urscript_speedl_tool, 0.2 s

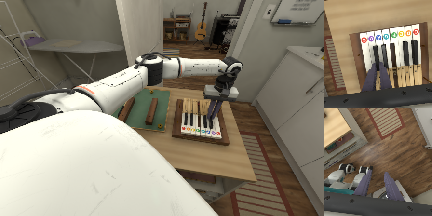R 372 274 -138, 0 100 1, 66 0 -75, 40. L 252 458 413, -1 100 -4, -98 0 18, 10. Base. Head 48 44. Camera 1349, 0 70 72, 100 0 0

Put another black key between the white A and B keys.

speedl(in_tool([0.000, 0.000, 0.000, 0.00, 0.00, 0.00]), a=5) # right
rq_move(176) # right
speedl(in_tool([0.000, 0.000, 0.023, 0.00, 0.00, 0.00]), a=5) # left
rq_move(254) # left
set_base([0.000, 0.000, 0.00])
set_head([0.00, 0.00])
